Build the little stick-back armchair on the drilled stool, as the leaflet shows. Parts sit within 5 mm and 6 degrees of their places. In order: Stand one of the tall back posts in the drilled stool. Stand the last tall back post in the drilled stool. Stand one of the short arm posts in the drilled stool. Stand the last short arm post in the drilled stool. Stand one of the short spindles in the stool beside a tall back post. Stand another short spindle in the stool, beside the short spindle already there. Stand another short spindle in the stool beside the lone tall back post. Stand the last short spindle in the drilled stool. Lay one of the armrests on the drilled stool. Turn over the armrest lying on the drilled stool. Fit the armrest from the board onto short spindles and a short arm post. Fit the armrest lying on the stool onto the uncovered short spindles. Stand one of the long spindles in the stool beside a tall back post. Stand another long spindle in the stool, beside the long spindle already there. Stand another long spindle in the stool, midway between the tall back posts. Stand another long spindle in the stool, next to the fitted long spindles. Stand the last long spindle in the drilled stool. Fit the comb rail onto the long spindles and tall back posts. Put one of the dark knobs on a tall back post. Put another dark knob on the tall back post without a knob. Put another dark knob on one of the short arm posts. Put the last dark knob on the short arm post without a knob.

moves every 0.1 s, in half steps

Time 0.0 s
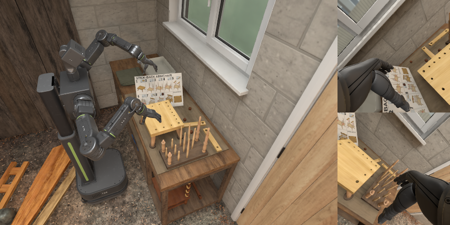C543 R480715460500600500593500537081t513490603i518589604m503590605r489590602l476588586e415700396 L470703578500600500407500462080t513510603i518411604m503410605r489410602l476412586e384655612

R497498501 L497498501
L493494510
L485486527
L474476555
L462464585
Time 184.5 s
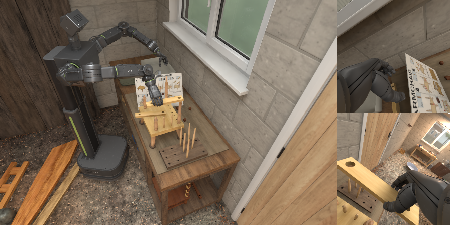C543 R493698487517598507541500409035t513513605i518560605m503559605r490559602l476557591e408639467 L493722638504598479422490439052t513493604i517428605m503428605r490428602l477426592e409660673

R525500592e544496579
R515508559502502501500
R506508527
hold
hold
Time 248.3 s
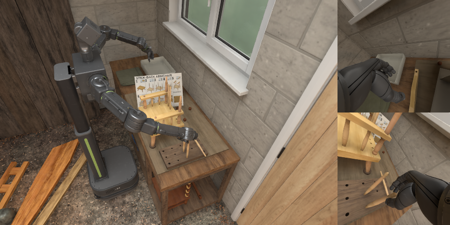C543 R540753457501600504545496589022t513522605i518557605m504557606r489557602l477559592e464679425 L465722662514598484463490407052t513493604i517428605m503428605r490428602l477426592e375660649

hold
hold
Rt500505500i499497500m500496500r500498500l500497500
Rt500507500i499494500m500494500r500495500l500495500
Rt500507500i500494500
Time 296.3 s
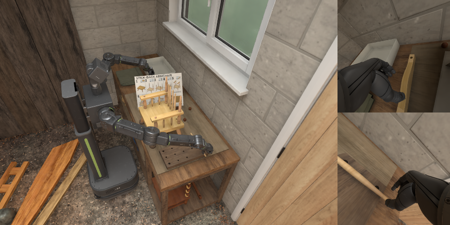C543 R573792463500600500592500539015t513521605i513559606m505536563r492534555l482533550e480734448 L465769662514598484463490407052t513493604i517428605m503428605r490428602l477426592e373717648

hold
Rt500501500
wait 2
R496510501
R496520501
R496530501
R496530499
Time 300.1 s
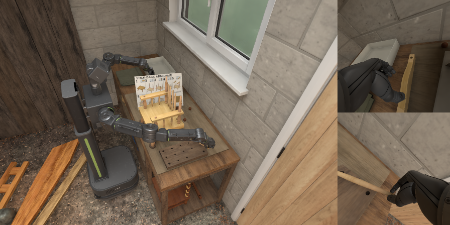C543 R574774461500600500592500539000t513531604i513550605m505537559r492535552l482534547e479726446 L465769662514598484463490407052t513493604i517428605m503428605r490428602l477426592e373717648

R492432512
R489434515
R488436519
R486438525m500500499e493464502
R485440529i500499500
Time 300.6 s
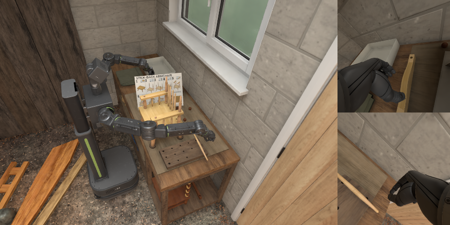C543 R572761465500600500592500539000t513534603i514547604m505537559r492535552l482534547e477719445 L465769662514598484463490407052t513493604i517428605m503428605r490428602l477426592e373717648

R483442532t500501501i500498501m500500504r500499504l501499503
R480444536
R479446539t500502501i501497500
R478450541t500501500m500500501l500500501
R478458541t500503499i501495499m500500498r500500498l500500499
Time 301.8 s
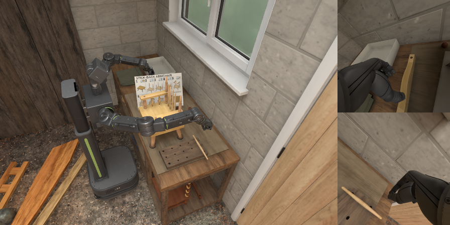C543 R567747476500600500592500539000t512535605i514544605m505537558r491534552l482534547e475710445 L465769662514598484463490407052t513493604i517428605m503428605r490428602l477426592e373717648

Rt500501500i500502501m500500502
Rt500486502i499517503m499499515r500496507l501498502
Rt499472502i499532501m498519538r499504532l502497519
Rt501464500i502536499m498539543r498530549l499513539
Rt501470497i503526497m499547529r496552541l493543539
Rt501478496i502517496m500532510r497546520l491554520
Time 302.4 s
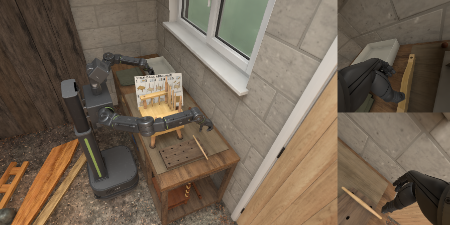C543 R567747476500600500592500539060t513501606i515580607m503569605r488558601l481545586e475710445 L465769662514598484463490407052t513493604i517428605m503428605r490428602l477426592e373717648

Rt500488497i503509497m500515500r501531501l495538502
Ri502507498m500510500r501514498l500519494
Rr501508498l501508496
Rm500505500
Rl500502499
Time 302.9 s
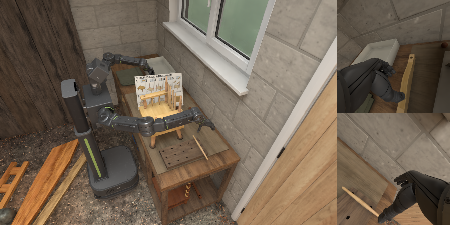C543 R567747476500600500592500539081t513490603i517589604m503589605r489590602l476587586e475710445 L465769662514598484463490407052t513493604i517428605m503428605r490428602l477426592e373717648

R498500499t500507501i500496501m500497500r500497500l500499501
R499506497t500513501i500491501m500491500r500491500l500494504
R499514496t500515501i500488501m500488500r500488500l500492504
R501526490t500513500i500488500m500488500r500488500l500493504
R502538488t500512500i500489500m500488500r500488500l501492503
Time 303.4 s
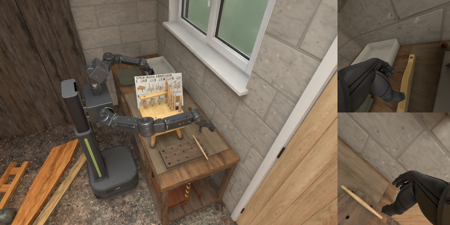C543 R568750475500600500592500539056t513506605i517574606m503576605r489576602l476580590e475711445 L465769662514598484463490407052t513493604i517428605m503428605r490428602l477426592e373717648

R505550485500502500500t500513500i500489500m500488500r500488500l501492502
R506558481t500508500i500489500m500488500r500488500l500489501
R507566477t500505500i500489500m500488500r500488500l499490500
R507572477t500503500i500495500m500495500r500495500
R507576477501502498500t500503500i500496500m500496500r500496500l500494499
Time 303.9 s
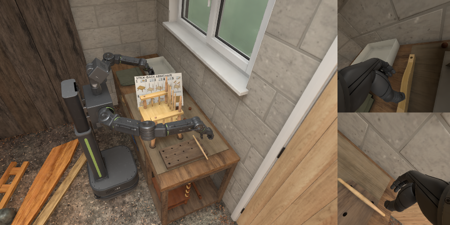C543 R569764471500600500592500539030t513517605i517560606m503560605r489561602l477564592e476717443 L465769662514598484463490407052t513493604i517428605m503428605r490428602l477426592e373717648

R507576477t500503500m500498500l500497499
R508576475i500497500l500497500e510534507
R508574475500502500500t500503499i500497499m500498499l500499500
R507574477t500502500i500499500m500499500
R507572479t500501500i500501500
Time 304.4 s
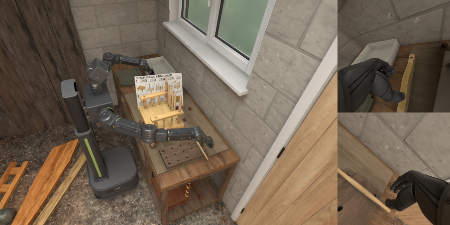C543 R572780466500600500593500537024t513521604i517557605m503558605r489559602l477560592e478725444 L465769662514598484463490407052t513493604i517428605m503428605r490428602l477426592e373717648

R506566481
R505558485
R502548488
R501536492
R499522497
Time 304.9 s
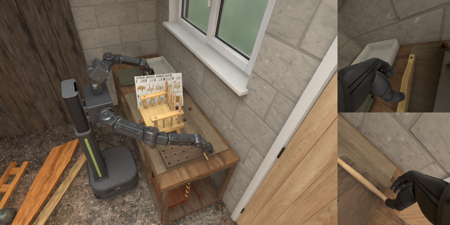C543 R573791464500600500593500537024t513521604i517558605m503558605r489559602l477560592e479732447 L465769662514598484463490407052t513493604i517428605m503428605r490428602l477426592e373717648

R498510499
hold
hold
R496500499
R496510499500502500500
R496520499
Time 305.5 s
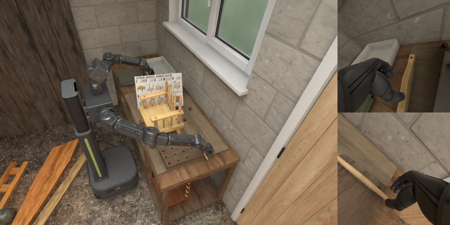C543 R573793464500600500593500537024t513521604i517558605m503558605r489559602l477560592e479734447 L465769662514598484463490407052t513493604i517428605m503428605r490428602l477426592e373717648

R496528501
R496530499
R496520499
R496510499
hold
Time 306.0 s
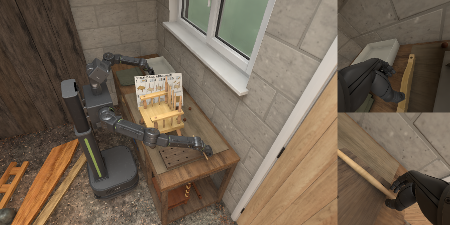C543 R573798463500600500593500536024t513521604i517558605m503558605r489559602l477560592e480737448 L465769662514598484463490407052t513493604i517428605m503428605r490428602l477426592e373717648

Rt500502500i500497500m500497500r500497500l500497500
Rt500505500i500495500m500495500r500495500l500495500
Ri500495500m500495500r500495500l500495500
Rt500504500i500494500m500495500r500495500l500495500
Rt500504500i500494500m500495500r500495500l500495500
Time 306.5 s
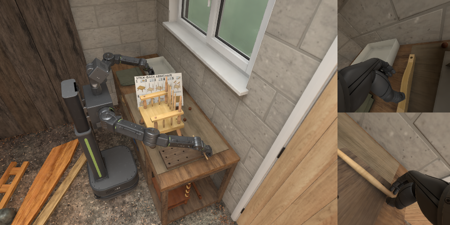C543 R573798463500600500593500536015t513525604i517554605m504553605r489554602l477555592e480737448 L465769662514598484463490407052t513493604i517428605m503428605r490428602l477426592e373717648

Rt500504500i500494500m500494500r500495500l500495500
Rt500504500i500494500m500494500r500495500l500495500
Rt500499500i500496500m500494500r500495500l501495500
Rt500504499i500497499m500499499r500493500l501494500
Rt500510497i500496498
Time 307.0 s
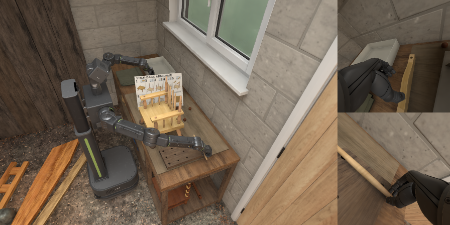C543 R573798463500600500593500536008t513526605i517547606m503546606r489546602l477547592e480737448 L465769662514598484463490407052t513493604i517428605m503428605r490428602l477426592e373717648

Rt501516495i500495497m500500498l500497500
Rt501514496m500498499r501498499
R498494499i500492497m500497499r501497499l500498500
R497478501l500499500
R497456503499500497500t500510497m500496499r500499499
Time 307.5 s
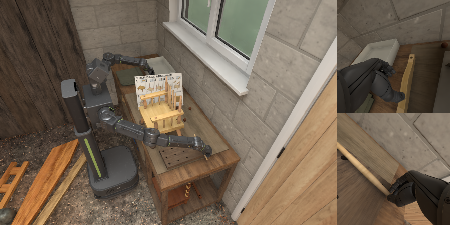C543 R573797463500600500593500536000t513534603i518545605m503546605r490541602l477543592e480736448 L465769662514598484463490407052t513493604i517428605m503428605r490428602l477426592e373717648

R491432514497494491500t500503499i499497499m500498499l500499500e490450474 Le506500500
R487412527493488483500t500502500i499497500l500501500
R478400543491480474500t500497502i500501501m500499501r500501501
R474394555489474469500t500500502i500497501m500498502e468448450
R474390561488470465500t500502501m500498501
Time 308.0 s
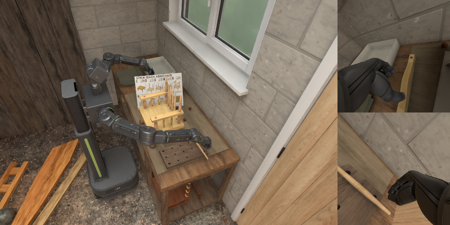C543 R571780469513599495589490545000t512534604i518544605m503543605r490542602l477543592e475724439 L465769662514598484463490407052t513493604i517428605m503428605r490428602l477426592e373717648

R474388563488470465500t500503499m500499499
R475396559488472467500t501509497i500494498m500497498
R483430541493482477500m500498499
Rt501505499i500496499
R496492505
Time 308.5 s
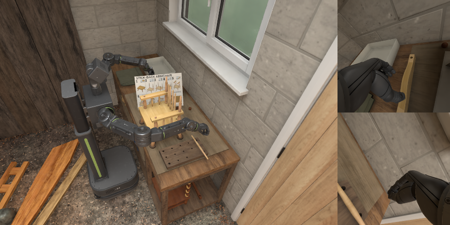C543 R568762480534594492576477560000t512536604i518543606m503542605r490542602l477544592e470718433 L465769662514598484463490407052t513493604i517428605m503428605r490428602l477426592e373717648

hold
Rt501503499i499497499m500499500
hold
hold
R498498499
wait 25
Ri500498500
Rt500504499
Rt500503499
hold
hold
hold
Rt501504499
hold
hold
hold
hold
hold
hold
hold
hold
hold
hold
Rt501503499
hold
hold
Rt501504499
hold
hold
hold
hold
hold
hold
hold
hold
hold
hold
hold
Rt500503499
hold
hold
hold
Rt501504499
hold
hold
hold
Rt501503499
hold
hold
Rt501504499
hold
hold
hold
hold
hold
hold
hold
hold
Rt500503499
hold
hold
hold
hold
Rt501504499
hold
hold
hold
Rt501503499
hold
hold
Rt501504499
hold
hold
hold
hold
hold
Rt501503499
hold
hold
hold
Rt501504499
hold
hold
hold
hold
hold
hold
hold
Rt500503499i500501500
Rt500496501i501509502m500504501r500499499
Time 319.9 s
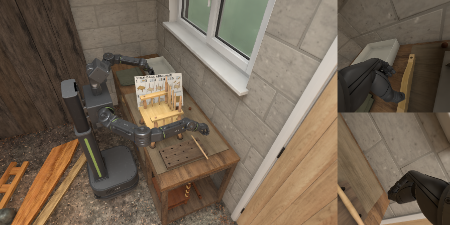C543 R568762480534594492576477560000t512534605i518542605m503541605r490542602l477544592e470719433 L465769662514598484463490407052t513493604i517428605m503428605r490428602l477426592e373717648

Rt500480502i502521503m500514503r502491490l503496497
Rt499470501i503538501m501530503r503486472l508487484
Rt501466499i502539498m502538500r501492461l507486468
Rt501473497i500527497m502533497r500501466l503493466
Rt501483497r500506482l499502476
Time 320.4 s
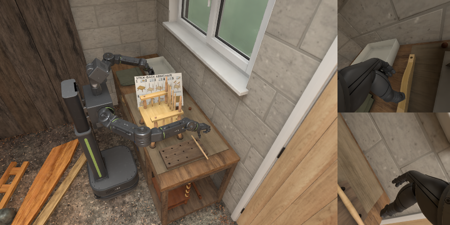C543 R568762480534594492576477560074t512496605i520583606m505584607r492532559l483529557e470719433 L465769662514598484463490407052t513493604i517428605m503428605r490428602l477426592e373717648

Rt500490498i500508498m501510498r500503494l499503490
Rr500501498l500501497
Ri500503499l500500499
Rt500501501i500501500m500499500l500501498
R499502497t500510501i500494500m500494499
R499506496499502502500t500513502i500488501m500488500
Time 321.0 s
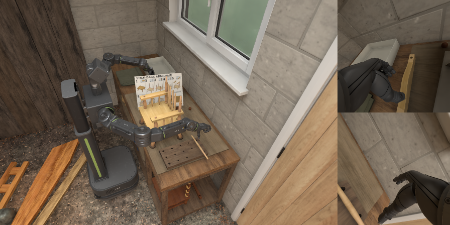C543 R568762480534594492576477560081t512491604i520586605m505588605r492534556l482533551e470719433 L465769662514598484463490407052t513493604i517428605m503428605r490428602l477426592e373717648

R501510492501504504500t501512501i500488500m500488500
R501512490i500489500m500487500
R503520484502504507500t500504499i500489500m500488500
R505530478503506509500t500503498i500488500m500488500
R509538473502508513500t500508499i500488500m500488500
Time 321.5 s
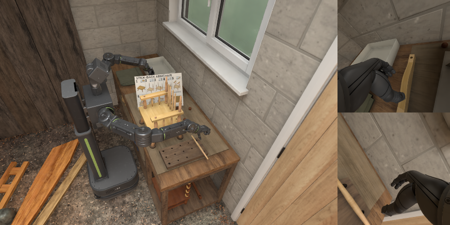C543 R569766477530595492579480558049t513505605i520567606m505568605r492534556l482533550e471720434 L465769662514598484463490407052t513493604i517428605m503428605r490428602l477426592e373717648

R509544471504510514500t500509500i500495500m500495500
R510544470503510516500t500511500i500496500m500495500
R510546468503512516500t500502500i500498500m500499500
R510548468503512516500t500505499i500494499m500495499r500500499l500500499
R511548466503512516500t500503500i500499500m500498500r500501500l500500499
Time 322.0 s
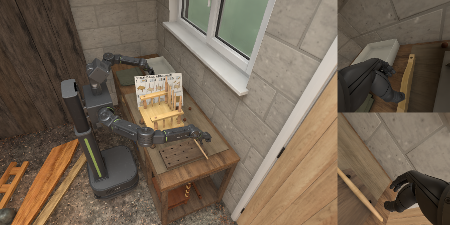C543 R571776471518598493585488551031t513515604i520558605m505560605r492534555l482533550e474724437 L465769662514598484463490407052t513493604i517428605m503428605r490428602l477426592e373717648

R510548468503510516500t500505500r500500501l501500500
R510546470504510514500t500503500i500500499m500499500r500500501l501500500
R508546469502510513500t500508499i500497499m500496499r500500498l500500499
R510544470502510513500t500501500i500501500m500501500r500500499l499500500
R509540473501508511500m500501500
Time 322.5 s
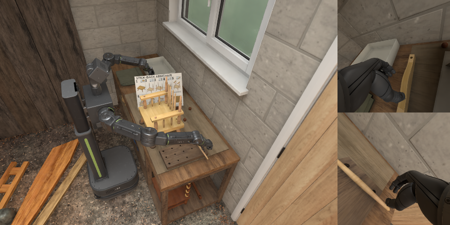C543 R573786464507600495589496544021t513523604i520556605m505556605r492534554l482533549e478730443 L465769662514598484463490407052t513493604i517428605m503428605r490428602l477426592e373717648

R505532483501506509500m500502501r500500501l500500501
R501526492
R498522493
R497516497
R499508497
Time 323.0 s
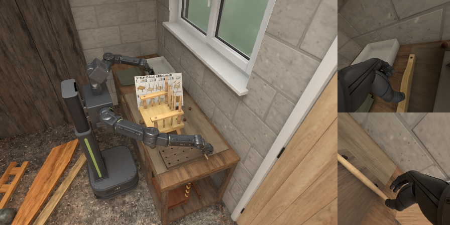C543 R574792461503600495591500542025t513520604i520558605m505558606r492534555l482533550e480735447 L465769662514598484463490407052t513493604i517428605m503428605r490428602l477426592e373717648

R498504499
hold
hold
hold
R496508499
R496520499500502500500
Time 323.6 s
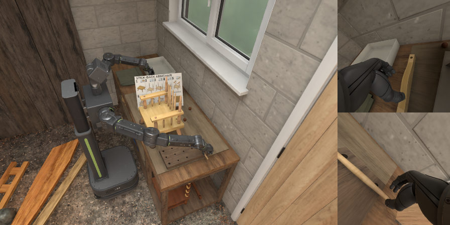C543 R574793461503600495591500542025t513520604i520558605m505558606r492534555l482533550e480736448 L465769662514598484463490407052t513493604i517428605m503428605r490428602l477426592e373717648

R496528501
R496528501
R496520501
hold
hold
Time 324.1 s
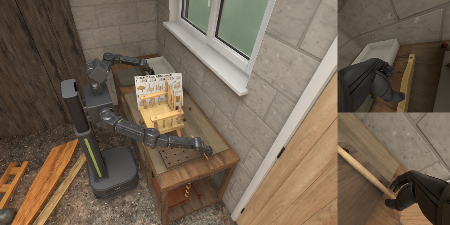C543 R574799461502600495591500541025t513520604i520558605m505558606r492534555l482533550e480738448 L465769662514598484463490407052t513493604i517428605m503428605r490428602l477426592e373717648

hold
hold
R498500499
R498502499t500503500i500498500m500497500
Rt500505500i500496500m500494500
Rt500505500i500496500
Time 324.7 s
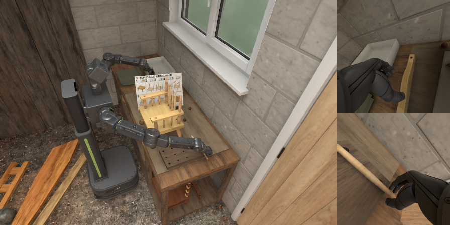C543 R574799461502600495591500541019t513524604i520556605m505555606r492534555l482533550e480739449 L465769662514598484463490407052t513493604i517428605m503428605r490428602l477426592e373717648

Rt500504500i500496500m500494500
R496498501t500504500i500495500m500494500
Rt500504500m500494500
Rt500504500i500495500m500494500
Ri500495500
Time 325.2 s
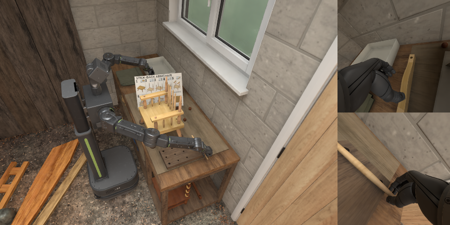C543 R574799461503600495591500541008t513528605i520549605m505547606r492534555l482533550e480739449 L465769662514598484463490407052t513493604i517428605m503428605r490428602l477426592e373717648

Rt499500500i500495500m500499499
Ri500495500
Rt500508498i499498499m500495498
Rt501514495i499497498m499493497r500500498l501500498
Rt502519493i499495497m499491496
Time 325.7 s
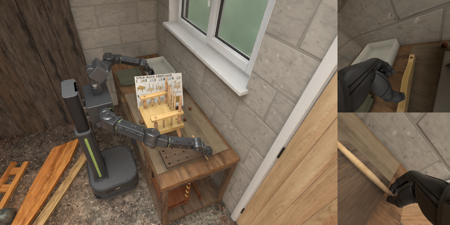C543 R574799461503600495591500541000t513532604i520546605m505544605r492534554l482533549e480739449 L465769662514598484463490407052t513493604i517428605m503428605r490428602l477426592e373717648

Rt502517494i499494497r500500497
Rt501508497l501500498
Rr500500498
Rr500500498l500500498
Rr500500498l500500498
Rr500500498
R498500499r500500498l500500498
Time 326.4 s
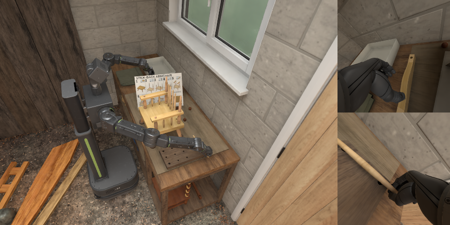C543 R574799461503600495591500541000t514538602i520545604m505541603r492534550l482533545e480739449 L465769662514598484463490407052t513493604i517428605m503428605r490428602l477426592e373717648

R498506499r500500498
R501510498r500501498l500501499
R501514498l500501499
R501512498t500505498i499498499m500498499
R499506497t500496501i500505501m501506501r500500502l500500502
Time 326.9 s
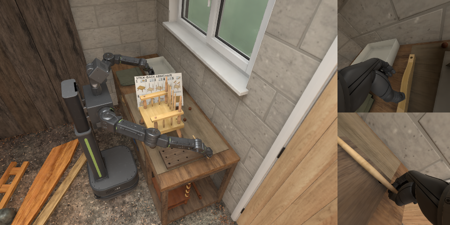C543 R575802461502600495591500541000t514537602i519545604m505541604r492534548l482534544e481741451 L465769662514598484463490407052t513493604i517428605m503428605r490428602l477426592e373717648

Rt499485502i501512501m501515502r500499503l500499503
Rt499482502i501514501m500517501r500499506l500499506
Rm500513501
hold
Rr500500502
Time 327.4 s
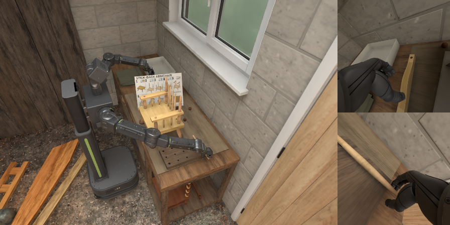C543 R575802461503600495591500541028t513520604i520560605m505560605r492533555l482533550e481742452 L465769662514598484463490407052t513493604i517428605m503428605r490428602l477426592e373717648

hold
R496488501t500498500i500501500m500501500
R496468501
R496456501
R496456499e503470497
R496470499501500503500e503480505 Le506500500
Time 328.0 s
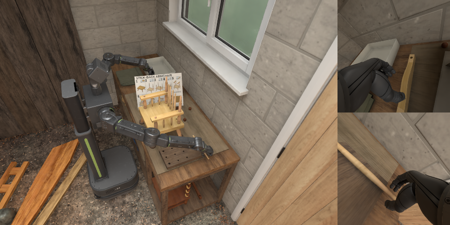C543 R575797461503600495591500541030t513518604i520561605m505561605r492533555l482533550e480738449 L465769662514598484463490407052t513493604i517428605m503428605r490428602l477426592e373717648

R498482499
R497492501
hold
hold
hold
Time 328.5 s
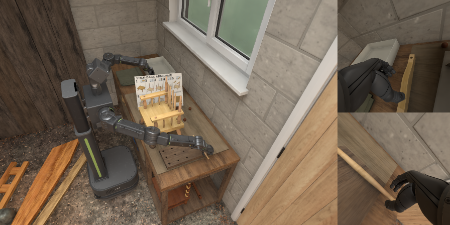C543 R575794461501600495591501541030t513518604i520561605m505561605r492533555l482533550e481736450 L465769662514598484463490407052t513493604i517428605m503428605r490428602l477426592e373717648

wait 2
Rt500497501i500504501m500502500r500500501
Rt500489502i499513502m500509501r499499511l501499505
Rt500479501i498522500m499519501r498509533l501500522
Rt500476498i497522498m498524500r497540545l497521539
Ri498516497m498520499r498554534l493551532
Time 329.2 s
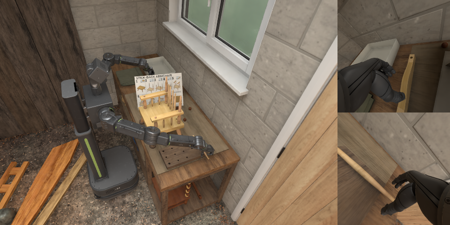C543 R575794461501600495591501541068t512499605i519581606m505578607r490542589l483533574e481736450 L465769662514598484463490407052t513493604i517428605m503428605r490428602l477426592e373717648

Rt500491498r500542514l493553513
Rr501523500l497532498
Rr500510498l500511495
Rl500506497
hold
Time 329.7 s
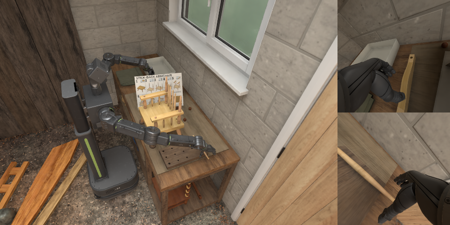C543 R575794461501600495591501541081t512490603i518589604m503589605r490589602l476586587e481736450 L465769662514598484463490407052t513493604i517428605m503428605r490428602l477426592e373717648

R493494508 L494498506
R486486525 L483498522
R476474549 L466496546
R460464578 L444498577
R455462588 L428498599
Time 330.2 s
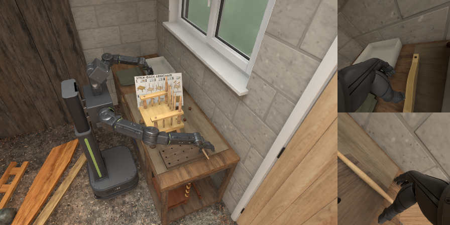C543 R572791468502600495591500541081t512490603i518589604m503589605r489590602l476588586e479731446 L460769668514598484463490407052t513493604i517428605m503428605r490428602l477426592e369719649

R458466579 L420500611
R472476556 L417500614
R484488531 L417500614e458514499
Re498504499 L418498612
L417498614
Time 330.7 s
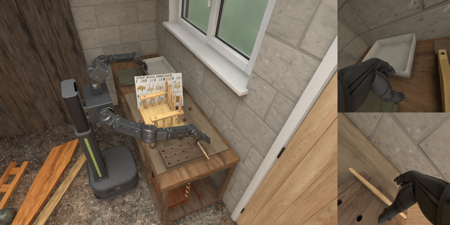C543 R566787479502600495591500541081t512490603i518589604m503589605r489590602l476588586e477725443 L444769693514598483463489408052t513493604i517428605m503428605r490428602l477426592e358724649

L419498615
L417498614
L419498615
L420498613
L427498603
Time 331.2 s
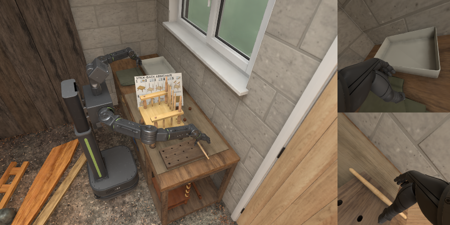C543 R566787479502600495591500541081t512490603i518589604m503589605r489590602l476588586e477726443 L426769717514598483463489408052t513493604i517428605m503428605r490428602l477426592e358726649

L441500580
L460500552
L481500527
L493498510
hold
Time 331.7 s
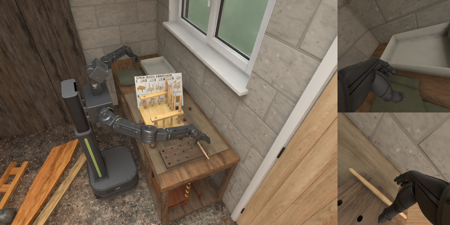C543 R566787479502600495591501541081t512490603i518589604m503589605r489590602l476588586e477726443 L418769729514598483463490408052t513493604i517428605m503428605r490428602l477426592e365726650

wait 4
R499498497
L499496496
hold
R499500497
L499498497
hold
hold
